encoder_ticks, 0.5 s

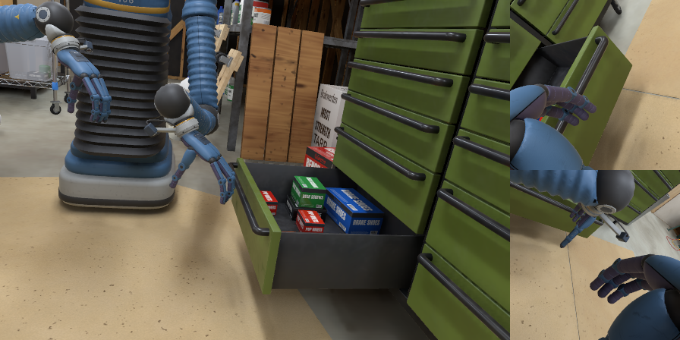R joints 69 39 -65 121 44 -67 24, 641 -30 463, 1 0 -100, 66 75 1, 102, tips 15 -17 141, 23 100 142, 6 100 142, -10 101 138. L joints 38 7 -15 97 -25 -98 67, 763 260 313, -1 0 -100, -50 -87 0, 116, tips 15 30 137, 23 -115 141, 6 -114 140, -10 -115 135. Torso joints 73. Camera 1689 175 692, -92 22 -31, 19 97 13
2829,2494,1309,3423,2546,1286,2319,102,15,-17,141,23,100,142,6,100,142,-10,101,138,2480,2132,1882,3154,1769,928,2809,116,15,30,137,23,-115,141,6,-114,140,-10,-115,135,73

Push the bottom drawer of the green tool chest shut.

2829,2501,1312,3427,2554,1282,2323,102,15,-17,141,23,101,142,6,101,142,-10,100,138,2482,2184,1824,3123,1821,948,2889,116,15,30,137,23,-115,141,6,-115,141,-10,-115,135,73
